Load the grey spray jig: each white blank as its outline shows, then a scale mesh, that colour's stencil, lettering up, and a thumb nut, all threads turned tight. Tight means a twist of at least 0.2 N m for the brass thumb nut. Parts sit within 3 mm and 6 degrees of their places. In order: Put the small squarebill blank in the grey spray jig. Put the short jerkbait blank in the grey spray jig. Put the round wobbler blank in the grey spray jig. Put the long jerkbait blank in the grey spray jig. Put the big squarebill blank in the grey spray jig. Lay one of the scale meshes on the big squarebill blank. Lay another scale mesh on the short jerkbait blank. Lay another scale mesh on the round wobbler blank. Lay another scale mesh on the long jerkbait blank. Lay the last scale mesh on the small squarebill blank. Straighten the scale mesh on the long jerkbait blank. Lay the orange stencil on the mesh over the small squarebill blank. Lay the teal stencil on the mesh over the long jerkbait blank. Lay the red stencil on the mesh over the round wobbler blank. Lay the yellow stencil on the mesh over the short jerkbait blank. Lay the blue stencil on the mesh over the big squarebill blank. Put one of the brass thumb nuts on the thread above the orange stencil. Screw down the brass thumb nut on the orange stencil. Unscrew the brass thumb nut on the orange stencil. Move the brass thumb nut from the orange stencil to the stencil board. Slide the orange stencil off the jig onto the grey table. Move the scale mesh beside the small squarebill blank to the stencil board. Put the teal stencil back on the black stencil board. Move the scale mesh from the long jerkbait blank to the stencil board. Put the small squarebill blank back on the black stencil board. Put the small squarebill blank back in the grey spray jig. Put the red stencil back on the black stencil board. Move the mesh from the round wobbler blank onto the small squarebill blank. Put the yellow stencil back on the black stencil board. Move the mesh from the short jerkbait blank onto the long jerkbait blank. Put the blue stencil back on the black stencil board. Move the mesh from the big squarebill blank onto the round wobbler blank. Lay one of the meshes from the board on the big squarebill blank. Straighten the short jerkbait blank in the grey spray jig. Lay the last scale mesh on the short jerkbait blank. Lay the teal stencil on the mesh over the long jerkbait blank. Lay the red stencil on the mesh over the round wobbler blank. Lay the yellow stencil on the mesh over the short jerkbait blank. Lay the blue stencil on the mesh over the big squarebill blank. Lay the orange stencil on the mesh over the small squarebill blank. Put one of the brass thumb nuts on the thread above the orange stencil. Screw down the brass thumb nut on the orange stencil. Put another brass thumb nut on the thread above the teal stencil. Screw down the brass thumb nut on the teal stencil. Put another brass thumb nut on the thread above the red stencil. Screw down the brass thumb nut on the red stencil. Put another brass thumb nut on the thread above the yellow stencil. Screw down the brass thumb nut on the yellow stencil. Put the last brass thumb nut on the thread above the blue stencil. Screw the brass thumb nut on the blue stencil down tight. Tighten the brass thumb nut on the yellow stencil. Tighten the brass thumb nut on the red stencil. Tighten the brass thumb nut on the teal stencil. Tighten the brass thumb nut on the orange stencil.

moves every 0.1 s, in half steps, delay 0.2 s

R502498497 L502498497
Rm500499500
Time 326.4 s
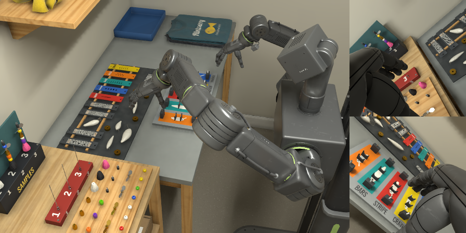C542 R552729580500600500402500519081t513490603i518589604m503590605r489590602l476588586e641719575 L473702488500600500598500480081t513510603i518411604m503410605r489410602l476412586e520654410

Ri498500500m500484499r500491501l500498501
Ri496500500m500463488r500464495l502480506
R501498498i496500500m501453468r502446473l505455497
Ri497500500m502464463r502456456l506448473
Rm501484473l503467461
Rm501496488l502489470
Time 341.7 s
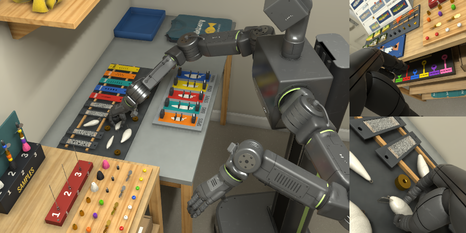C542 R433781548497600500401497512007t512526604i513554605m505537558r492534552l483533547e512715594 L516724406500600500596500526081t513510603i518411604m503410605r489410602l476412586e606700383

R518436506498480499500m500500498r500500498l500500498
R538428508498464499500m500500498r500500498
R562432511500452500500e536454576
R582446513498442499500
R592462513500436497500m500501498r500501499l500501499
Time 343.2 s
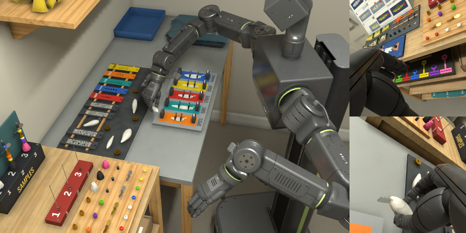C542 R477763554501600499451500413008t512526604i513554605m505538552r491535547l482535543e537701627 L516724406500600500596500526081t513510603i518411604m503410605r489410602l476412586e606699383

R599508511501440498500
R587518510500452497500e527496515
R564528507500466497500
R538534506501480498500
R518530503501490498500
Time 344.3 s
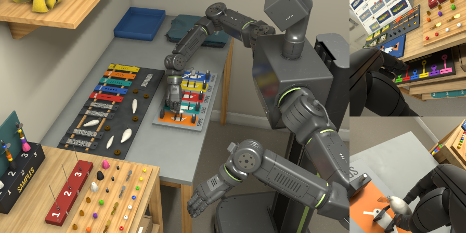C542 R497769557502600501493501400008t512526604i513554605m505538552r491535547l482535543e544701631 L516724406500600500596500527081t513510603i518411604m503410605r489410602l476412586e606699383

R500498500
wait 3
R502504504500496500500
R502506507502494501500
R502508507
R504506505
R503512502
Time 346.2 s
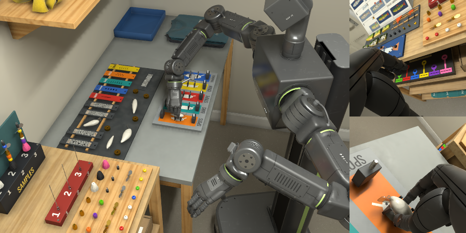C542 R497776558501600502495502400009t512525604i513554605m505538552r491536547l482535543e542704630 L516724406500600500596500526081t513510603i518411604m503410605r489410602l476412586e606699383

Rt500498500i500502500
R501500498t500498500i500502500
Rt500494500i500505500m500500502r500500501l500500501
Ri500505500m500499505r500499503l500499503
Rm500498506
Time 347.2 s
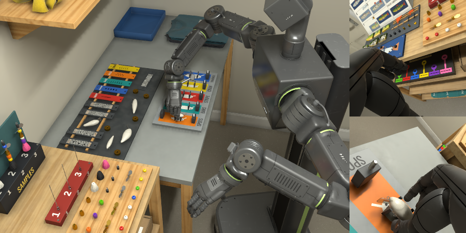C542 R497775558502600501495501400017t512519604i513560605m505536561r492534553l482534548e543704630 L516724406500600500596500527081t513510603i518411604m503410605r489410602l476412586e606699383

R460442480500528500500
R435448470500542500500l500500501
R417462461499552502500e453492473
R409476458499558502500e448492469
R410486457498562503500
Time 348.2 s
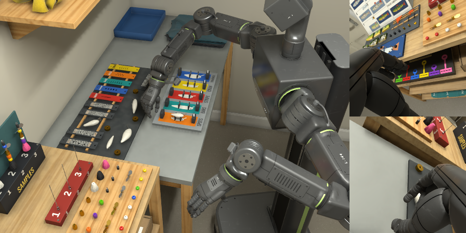C542 R468763544502600499432501426017t512519604i513560605m505536562r492534555l482534549e527702619 L516724406500600500596500527081t513510603i518411604m503410605r489410602l476412586e606699383

R417500461499568504500
R417500461501568506500
R415500460501566506500e441518412
R414502459502566504500e444514404
R410504457502564504500e444514390
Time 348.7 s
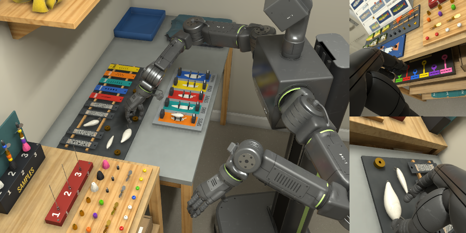C542 R450763535500600499405499467017t512519604i513560605m505536562r492534555l482534549e515706604 L516724406500600500596500527081t513510603i518411604m503410605r489410602l476412586e606699383

R409512455502562504500e448516375
R415524457502556504500
R424540464502548504500
R447548474502536504500
R472548487500522503500
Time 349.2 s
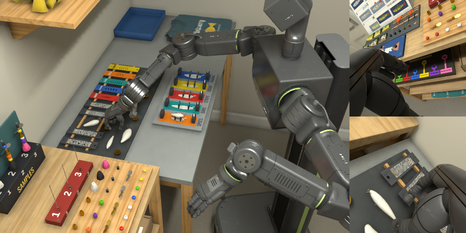C542 R431767526498600500401498510017t512519604i513560605m505536562r492534555l482534549e506709579 L516724406500600500596500527081t513510603i518411604m503410605r489410602l476412586e606699383

R491538496
R499522502502504501500
hold
hold
hold
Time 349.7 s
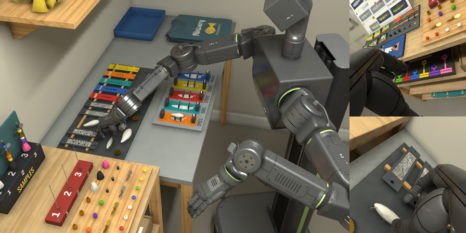C542 R427774524497600501402497520017t512519604i513560605m505536562r492534555l482534549e505713570 L516724406500600500596500527081t513510603i518411604m503410605r489410602l476412586e606699383

hold
hold
hold
R502498504
R504498505
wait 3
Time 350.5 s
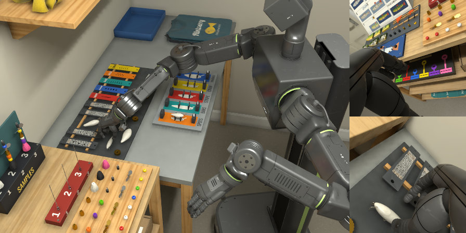C542 R427774524497600501402497520017t512519604i513560605m505536562r492534555l482534549e505713571 L516724406500600500596500526081t513510603i518411604m503410605r489410602l476412586e606699383

R502510501
R502520501497502500500
R502530501
R502530501
R502528501
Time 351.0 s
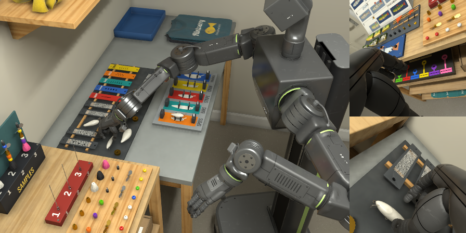C542 R427777524497600500402497521017t512519604i513560605m505536562r492534555l482534549e506715570 L516724406500600500596500527081t513510603i518411604m503410605r489410602l476412586e606699383

R502520501t500503500i500497500l501499501
R502512504499500502500t500505500i500495500
Ri500495500
Rt500505500i500494500
Rt500504500i500494500
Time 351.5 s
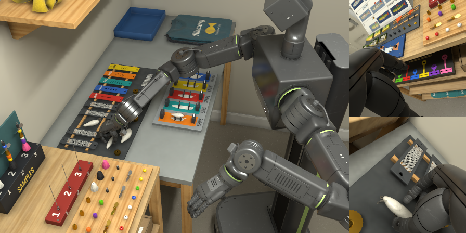C542 R427781524497600500402497521011t512523604i513556606m505536562r492534555l482533550e506717568 L516724406500600500596500526081t513510603i518411604m503410605r489410602l476412586e606699383

R502498501t500504500i500494500
Rt500502500
Rt501504499i501495498l500500499
Rt501509497i502491496m500500498r500500498l500500498
Rt501513496i502488496m500500497
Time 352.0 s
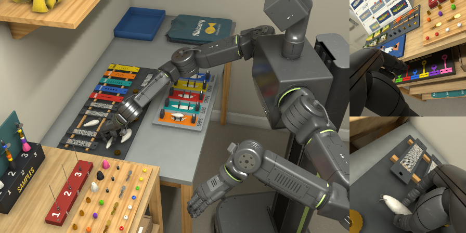C542 R427781524497600500402497521006t512525605i513551606m505536562r492534555l482533550e506717568 L516724406500600500596500527081t513510603i518411604m503410605r489410602l476412586e606699383

Ri502489496r500500497l501500498
R503490502m500500497l501500498
R503476502m500500497r500500498
R507454510497496500500t502512496r500500498l500500498e495474531
R517432527498488499500m500500497r500500498l500500498
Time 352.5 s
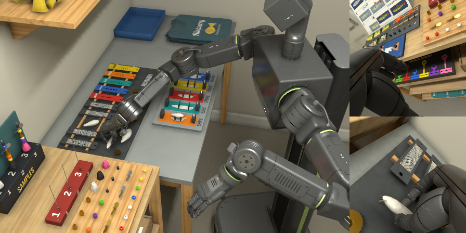C542 R427780524497600500402497521005t512526604i514550605m506537558r492534552l483533547e506717569 L516724406500600500596500526081t513510603i518411604m503410605r489410602l476412586e606699383

R534422552498478499500
R554428582498470499500m500500498r500500498l500501498
R569446603498462499500
R577462611498458499500m500501498r500501498e565466652
R580476614500454497500
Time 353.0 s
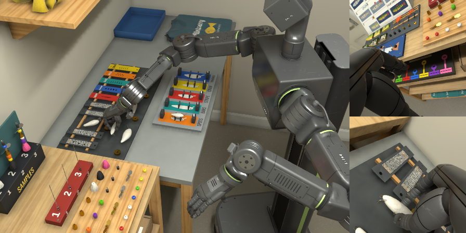C542 R434766536497600498400497505004t513527604i514550605m506537555r492533549l482534544e509709591 L516724406500600500596500526081t513510603i518411604m503410605r489410602l476412586e606699383

R583488613500452497500
R584494609500448497500
R583498606500448497500
R586498603500446497500
R585500600500446497500
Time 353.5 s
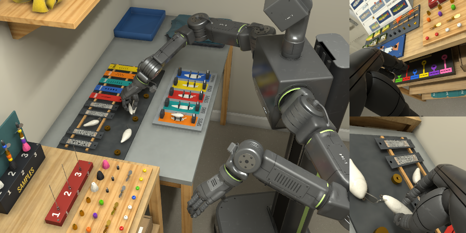C542 R451763559498600497405498470005t513527604i514550605m506538553r492534548l482534544e527703619 L516724406500600500596500526081t513510603i518411604m503410605r489410602l476412586e606700383

R588498597500446497500
R589498595501446498500
R593500593501446498500
R594500591501446498500
R596500588500448497500r500501499l500501499
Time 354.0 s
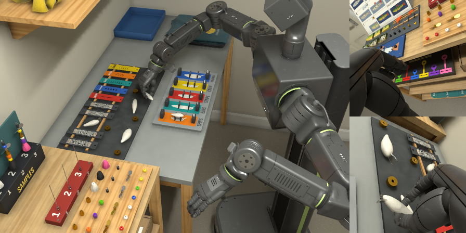C542 R470764580501600498424499435005t513527604i514550605m506538553r492534548l482534544e547699633 L516724406500600500596500526081t513510603i518411604m503410605r489410602l476412586e606699383

R600498586500448497500
R606500585500448497500
R609500585500450500500
R612500584500454500500
R616500585501456498500t502512496r499501499
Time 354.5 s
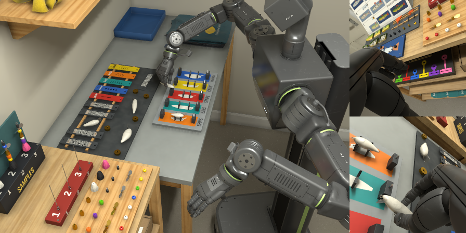C542 R491764599502600500453500412005t513527604i514550605m506538553r492535547l482535543e565694638 L516724406500600500596500526081t513510603i518411604m503410605r489410602l476412586e606699383

R608506579501462498500e571482505
R595516567500470497500e555488503
R569526548500480497500e536498502
R539532528501488498500e510500500
R516530512
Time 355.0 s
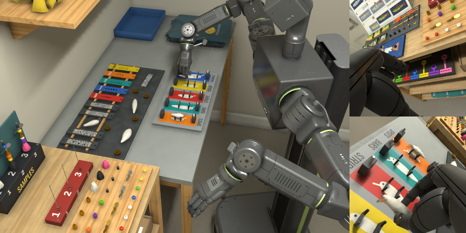C542 R512766614502600500477501403005t513527604i514551605m506538553r491536547l482535543e579690640 L516723406500600500596500526081t513510603i518411604m503410605r489410602l476412586e605699383

hold
hold
hold
R503500500
hold
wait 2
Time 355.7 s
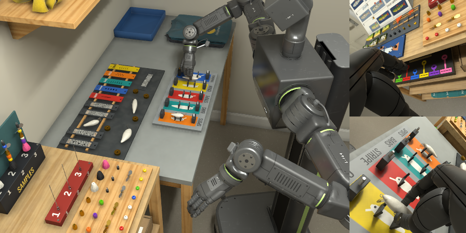C542 R514770616503600501479501402005t513527604i514551605m506538553r491536547l482535543e579691640 L516724406500600500596500527081t513510603i518411604m503410605r489410602l476412586e606699383

R501498498
hold
hold
R501500498
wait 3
R502502501500498500500
R502508501t503511496
R502514501
R502518501500498500500
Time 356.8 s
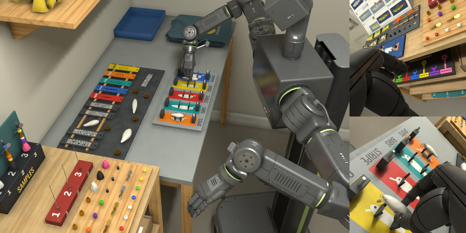C542 R513771616503600501480501402005t513527604i514551605m506538553r491536547l482535543e578691640 L516723406500600500596500526081t513510603i518411604m503410605r489410602l476412586e606699383

R503518500
R503516500
R501516498t500511497
R500514500
hold
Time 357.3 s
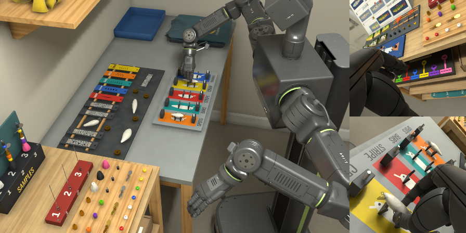C542 R513775616503600501481501402005t515527604i514551605m506538553r491536547l482535543e576692640 L516723406500600500596500527081t513510603i518411604m503410605r489410602l476412586e606699383

Rt500509498i501492498
R503500500t500503499i500497499
R503500500500500497500t501499500i500501500
Rt501498500
Rt501498500i500502500
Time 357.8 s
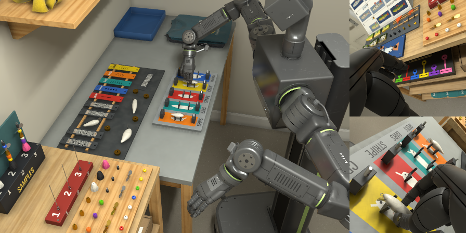C542 R513776616503600501481502402006t514526604i513552605m506538553r491536547l482535543e575692640 L516724406500600500596500527081t513510603i518411604m503410605r489410602l476412586e606699383

Rt500498500i500502500
Rt500495500i500506500m500500501r500499501l500500501
Rt499496500m500499505l501498502
Rt499497500m500500505r500500504l500498504
Ri499502500m500500505r500499503l500499503
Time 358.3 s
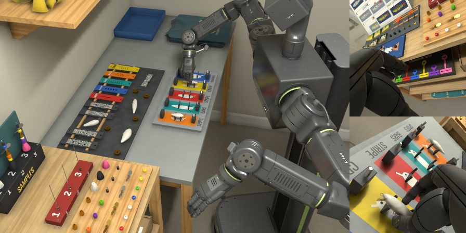C542 R513776616504600501481502402014t514521604i514557605m506537554r491535548l482534544e575692640 L516723406500600500596500527081t513510603i518411604m503410605r489410602l476412586e606699383

R500490500t499499500m500500505r500499506
R502478501l501500501
R503456500l501500501
R503432500r500500502l500500501
R501426498l500500501
